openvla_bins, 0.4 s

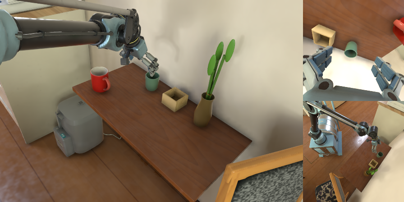R -41 -146 994, 19 46 87, -81 -42 40, 120. Camera 690, 7 -76 -64

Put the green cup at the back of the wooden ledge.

127 128 127 128 128 128 254
